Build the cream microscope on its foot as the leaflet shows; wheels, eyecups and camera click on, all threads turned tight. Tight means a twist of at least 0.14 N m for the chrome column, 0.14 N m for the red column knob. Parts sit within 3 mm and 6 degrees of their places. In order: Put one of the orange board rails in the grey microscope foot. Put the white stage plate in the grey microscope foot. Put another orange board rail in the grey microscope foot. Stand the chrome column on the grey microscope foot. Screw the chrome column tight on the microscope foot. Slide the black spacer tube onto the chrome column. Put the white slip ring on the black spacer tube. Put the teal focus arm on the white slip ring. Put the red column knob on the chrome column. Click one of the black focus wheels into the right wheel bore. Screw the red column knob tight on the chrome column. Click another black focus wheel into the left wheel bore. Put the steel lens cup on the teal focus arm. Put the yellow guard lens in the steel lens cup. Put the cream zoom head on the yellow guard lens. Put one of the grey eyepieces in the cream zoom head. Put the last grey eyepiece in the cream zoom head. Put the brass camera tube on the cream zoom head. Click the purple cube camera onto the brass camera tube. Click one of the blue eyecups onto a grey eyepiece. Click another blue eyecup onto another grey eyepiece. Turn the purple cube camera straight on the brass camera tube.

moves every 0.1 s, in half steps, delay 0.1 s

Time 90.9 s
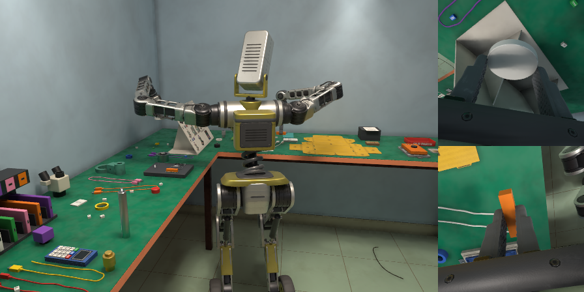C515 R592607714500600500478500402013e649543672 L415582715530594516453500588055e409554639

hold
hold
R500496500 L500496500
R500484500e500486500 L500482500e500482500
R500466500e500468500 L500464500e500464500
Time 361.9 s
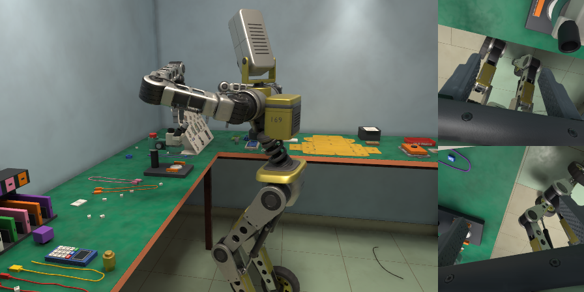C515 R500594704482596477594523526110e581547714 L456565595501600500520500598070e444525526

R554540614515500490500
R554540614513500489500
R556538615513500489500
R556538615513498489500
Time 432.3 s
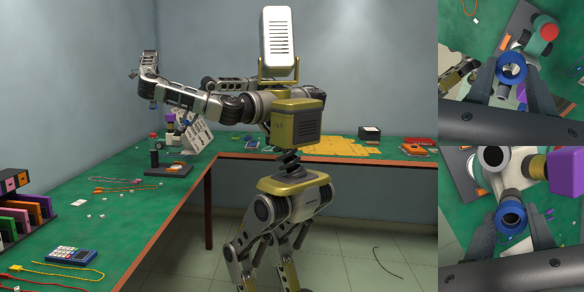C515 R460575634449585511417447517040e555533654 L426553614500600500496500600034e437524548

hold
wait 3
R503496499
R510486499
R514478499
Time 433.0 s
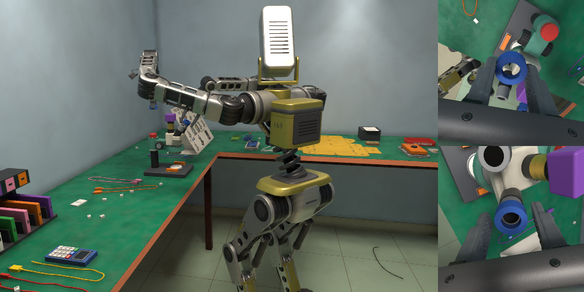C515 R461575633449585511416448517048e556532655 L426553614500600500496500600034e437524548

R515476497
R511482497
hold
R500498500
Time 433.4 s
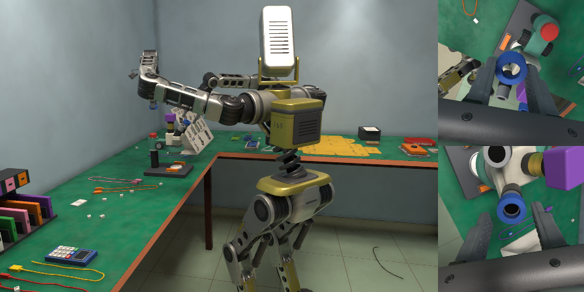C515 R463570633449585511417448517048e557530655 L426553614500600500496500600034e437524548

R500500500500500500465
hold
hold
hold
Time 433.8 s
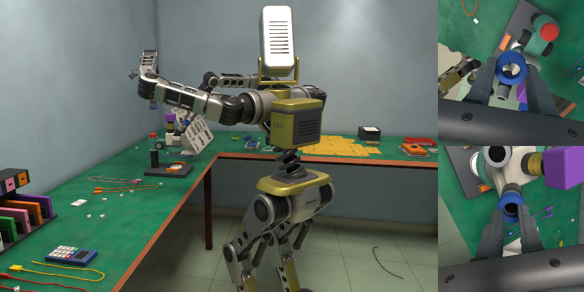C515 R463570633449585511417448517013e557530655 L426553614500600500496500600034e437524548

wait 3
R495506501
R490514501
R489518503
R490518501
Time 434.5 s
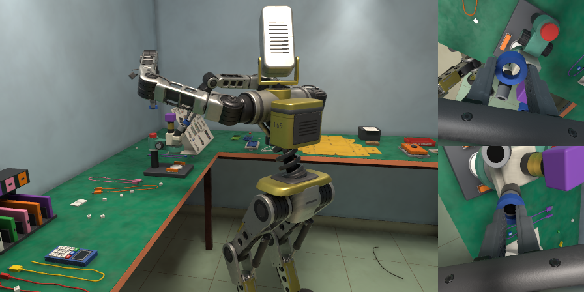C515 R462572633449585511417448517013e556531655 L426553614500600500496500600034e437524548

R487524502
R482532503
R477538503498500499500
R475546504
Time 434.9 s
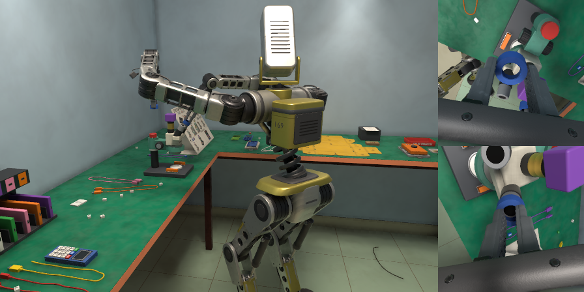C515 R462572633448585511417447517013e556532655 L427552614499600500496500600034e437524548

R475546504
hold
hold
R480538502
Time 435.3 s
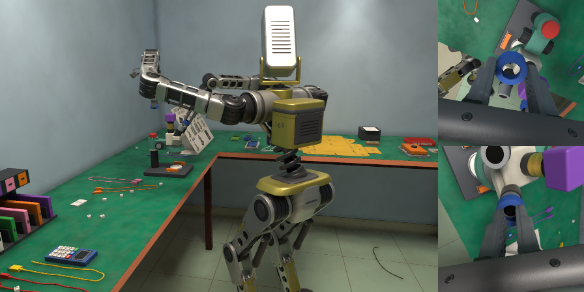C515 R462572634449585510417448518013e556532655 L428552614499600500496500600034e437524548

R486528501
R491518499
R497508498
R501500498
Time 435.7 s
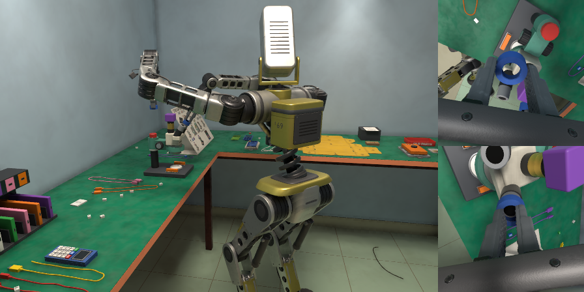C515 R462572633449585510416448518013e556532655 L426553614500600500496500600034e437524548

R506492497502500501535
R506490497
R503492499
hold
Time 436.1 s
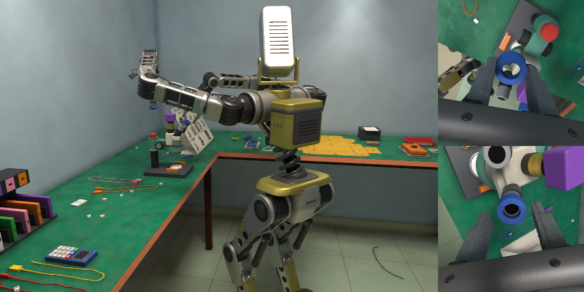C515 R463571633449585511417447517048e557531656 L426553614500600500496500600034e437524548

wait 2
R500502500
R497508501e497498498
R492514502e493502496
R490514501e493506496
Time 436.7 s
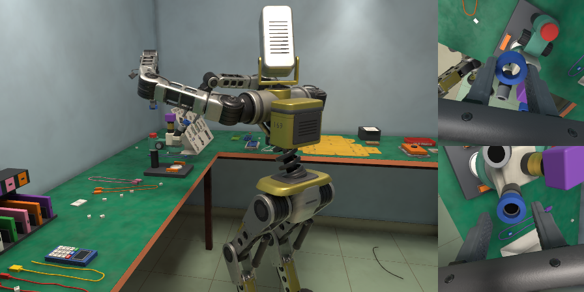C515 R463571633449585511417447517048e557531655 L426553614500600500496500600034e437524548

R493514500e495506497
R496508500
R497504501
hold
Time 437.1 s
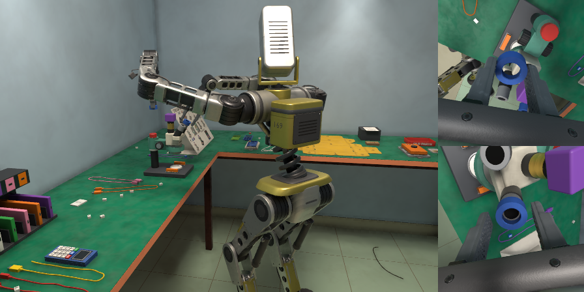C515 R461574633449585511417448517048e556532655 L426553614500600500496500600034e437524548

hold
R500500500500500500460
R500500500500500500460
R500500500500500500460
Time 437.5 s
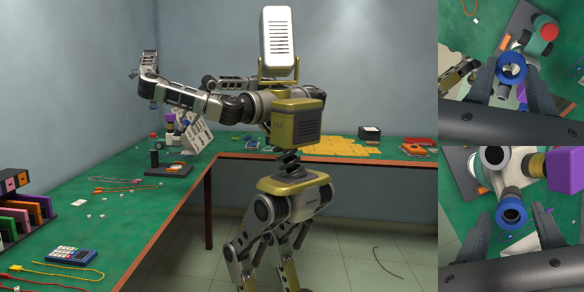C515 R461574634449585511417447517035e556532655 L426553614500600500496500600034e437524548

R500500500498500499490
R500500500498500499490
R501500498500500500490
hold
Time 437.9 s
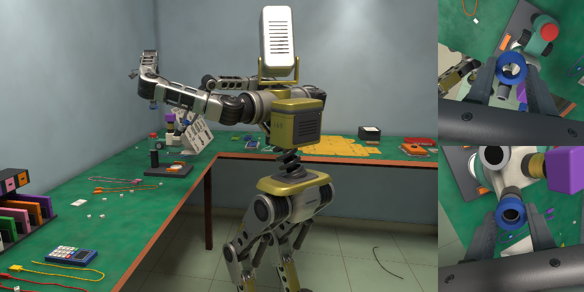C515 R461574634449585510416448518035e556532655 L426553614500600500496500600034e437524548

hold
hold
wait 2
R504496500
R504492500
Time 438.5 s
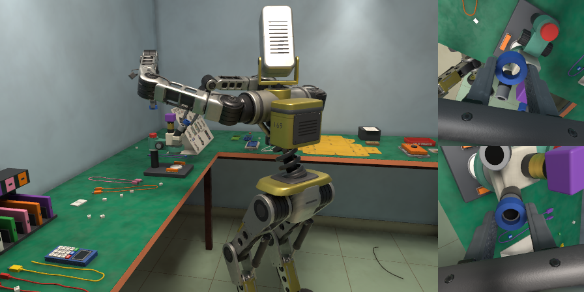C515 R461574633449585510417448517035e556532655 L426553614500600500496500600034e437524548

R504492500
hold
hold
hold
R497504501
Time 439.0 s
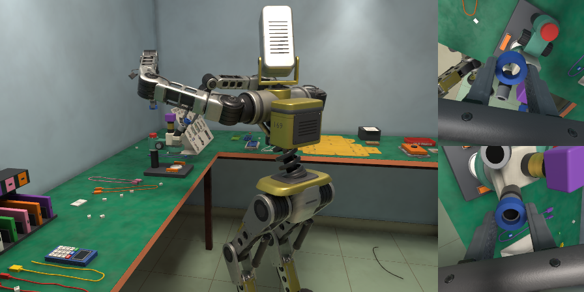C515 R462573633449585510417448517035e556531655 L426553614500600500496500600034e437524548

R495508501
R496508500
hold
hold
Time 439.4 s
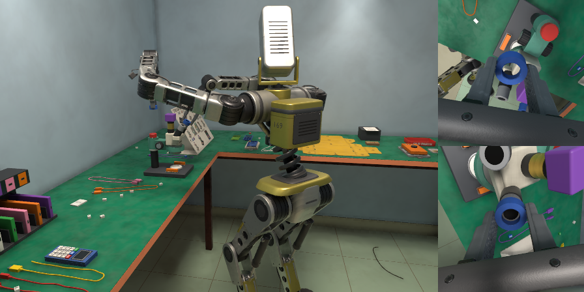C515 R461574634449585510417448517035e556532655 L426553614500600500496500600034e437524548

R500500500500500500513
hold
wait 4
R501498498
R508486498
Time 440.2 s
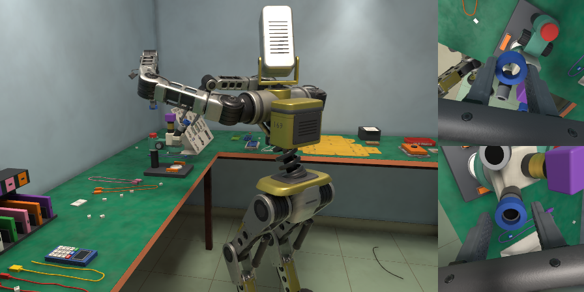C515 R461574634449585510417448518048e556532655 L426553614500600500496500600034e437524548

R515476497
R512482500
hold
hold
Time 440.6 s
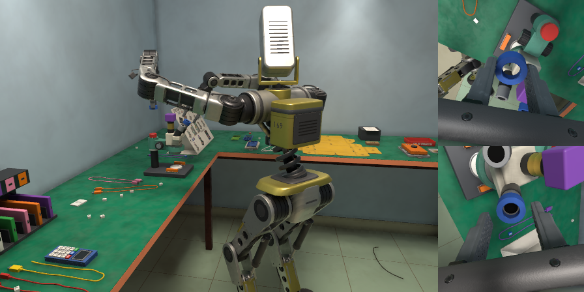C515 R463570633449585510417448517048e557530656 L426553614500600500496500600034e437524548

R500500500500500500465
hold
hold
hold
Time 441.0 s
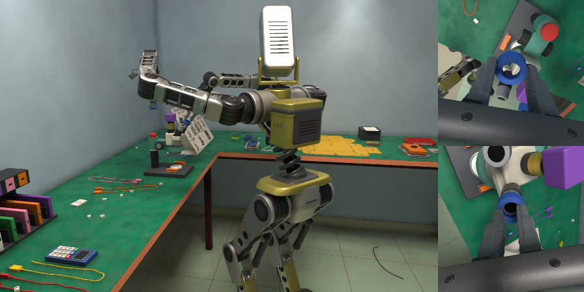C515 R463570633449585510417448517013e557530656 L426553614500600500496500600034e437524548

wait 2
R498502499
R496506500
R492514502
R491516504
R490516501
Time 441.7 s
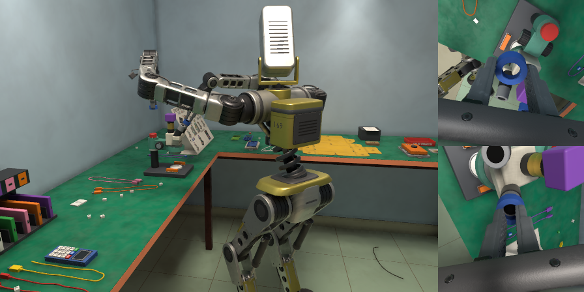C515 R462572633449585510417448518013e557531655 L426553614500600500496500600034e437524548

R487522502
R485528503
R479536504
R476542505
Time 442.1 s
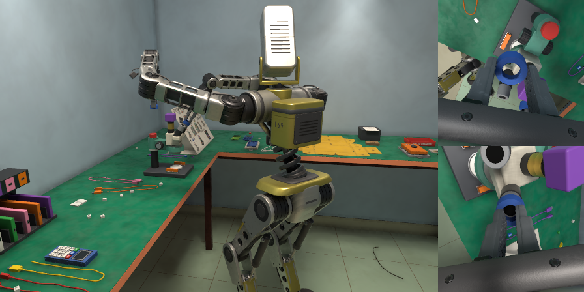C515 R462572634448585510417447517013e556532655 L427552614500600500496500600034e437524548

R472550505
R469556505
R467556504
hold
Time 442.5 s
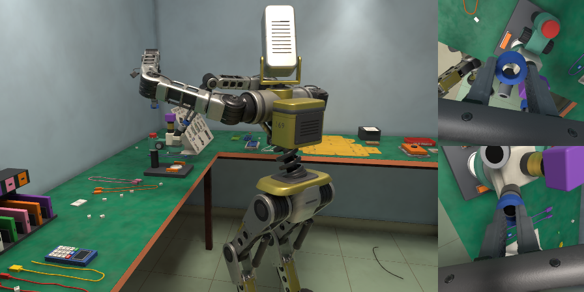C515 R462572634448585510417447517013e556533655 L428552614499600500496500600034e437524548

R489508503
hold
hold
hold
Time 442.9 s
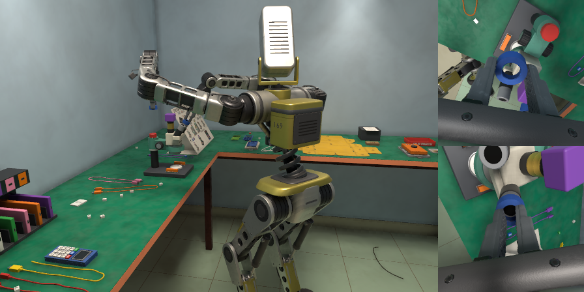C515 R462572634450586510416449517013e556532655 L426553614500600500496500600034e437524548

R491510504 L498502503
R492510502
R498508499
R503504495500500500534
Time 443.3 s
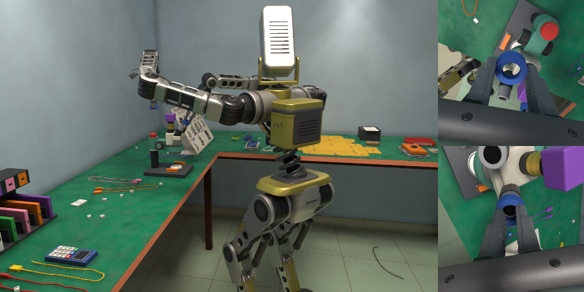C515 R462572634449586510416448517013e556532655 L427553614500600500496500600034e437524548

hold
hold
hold
R501500498
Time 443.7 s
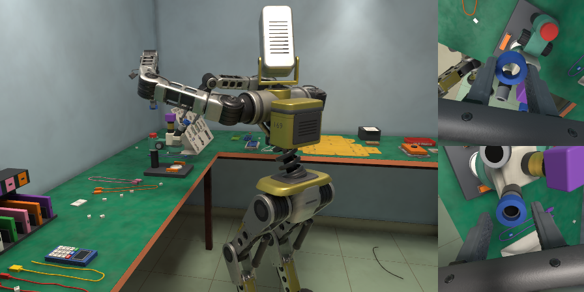C515 R462572634449586510416448517047e556532655 L426553614500600500496500600034e437524548

hold
R498500499 L499502497
R494506499
R491512499
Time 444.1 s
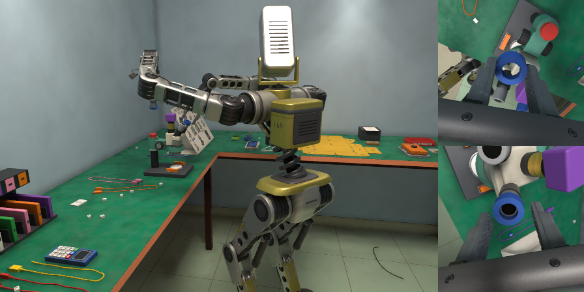C515 R462572634449586510416448517047e556532655 L426553614500600500496500600034e437524548

R492516502
R492514502
R495510501
hold
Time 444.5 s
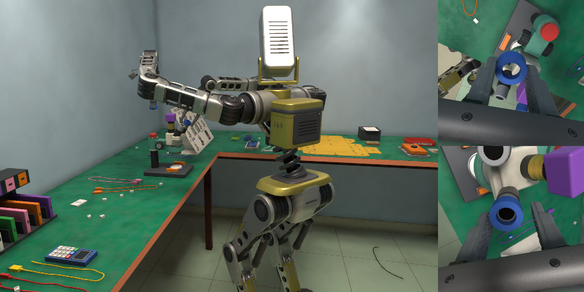C515 R460575634449586510416448517047e555534654 L426553614500600500496500600034e437524548

hold
R502500501500500500460
R500500500500500500460
R500500500500500500461
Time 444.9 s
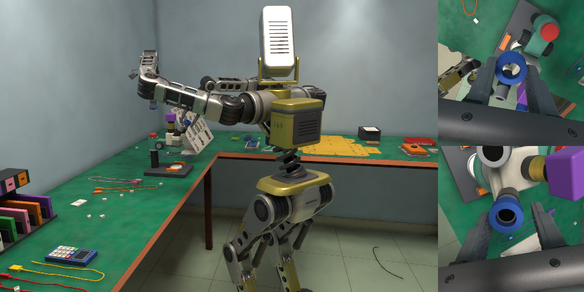C515 R460576634449586510416448517035e555534654 L426553614500600500496500600034e437524548

hold
hold
hold
hold
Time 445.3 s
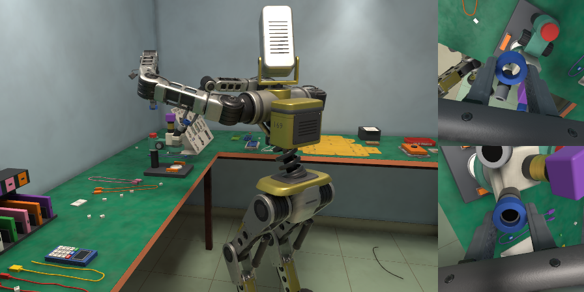C515 R460576634450586510416449517034e555534654 L426553614500600500496500600034e437524548

hold
hold
hold
hold
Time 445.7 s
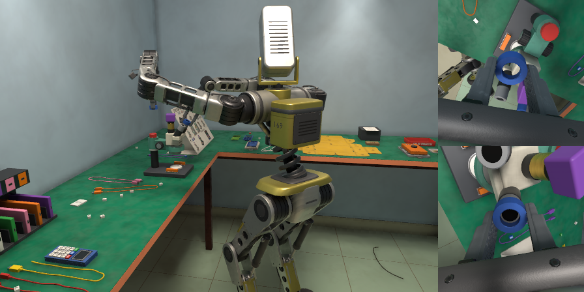C515 R460576634450586510416449517034e555534654 L426553614500600500496500600034e437524548

R501498498
hold
hold
hold
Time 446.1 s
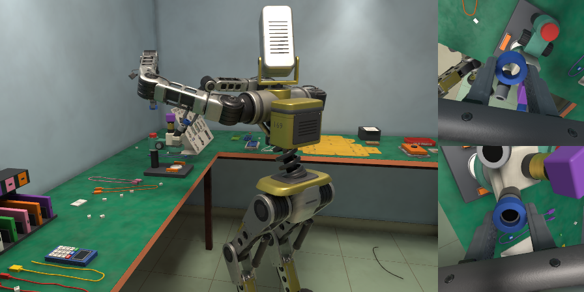C515 R460575634449586510416448517034e555534654 L426553614500600500496500600034e437524548

R500502500
hold
R498502499
hold
R500500500
hold
